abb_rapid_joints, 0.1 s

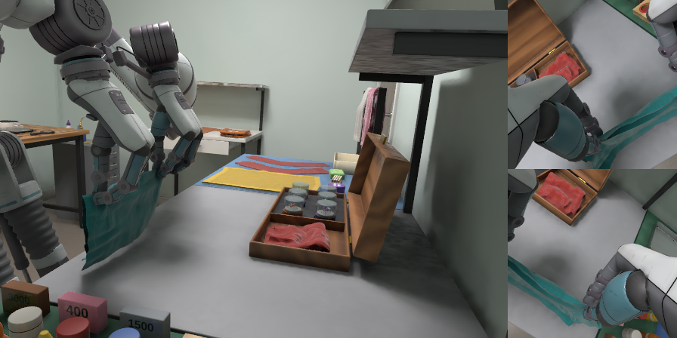R joints 93 81 -109 138 50 -67 75, 397 -313 928, -35 5 -94, 93 -13 -35, 0, tips 21 50 154, 30 67 155, 5 61 155. L joints 52 15 -65 120 30 -110 63, 433 -127 928, -33 8 -94, -91 22 34, 0, tips 21 -47 154, 31 -64 155, 6 -61 154. Torso joints 541. Camera 648 -844 1096, -3 98 -22, 100 5 6
T_ROB_R: MoveAbsJ [92.7,81.0,-108.5,138.1,50.0,-67.2,75.1], vmax, fine, tool0;
T_ROB_R: g_MoveTo 0.0;
T_ROB_R: Set_thumb [21.5,50.0,154.2];
T_ROB_R: Set_index [29.8,67.0,155.2];
T_ROB_R: Set_middle [5.4,60.9,154.7];
T_ROB_L: MoveAbsJ [52.2,14.6,-65.2,120.3,30.4,-110.2,63.2], vmax, fine, tool0;
T_ROB_L: g_MoveTo 0.0;
T_ROB_L: Set_thumb [21.2,-46.6,154.2];
T_ROB_L: Set_index [30.8,-64.3,155.4];
T_ROB_L: Set_middle [6.0,-60.8,154.0];
Set_torso [540.9];

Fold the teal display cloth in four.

T_ROB_R: MoveAbsJ [92.1,80.0,-108.9,136.3,47.9,-65.7,75.6], vmax, fine, tool0;
T_ROB_R: Set_thumb [22.8,67.2,148.4];
T_ROB_R: Set_index [29.1,54.8,150.4];
T_ROB_R: Set_middle [6.5,56.3,152.6];
T_ROB_L: MoveAbsJ [53.2,15.4,-66.5,118.8,29.5,-106.9,63.1], vmax, fine, tool0;
T_ROB_L: Set_thumb [22.8,-65.2,148.2];
T_ROB_L: Set_index [29.4,-51.6,150.4];
T_ROB_L: Set_middle [5.7,-57.7,152.4];
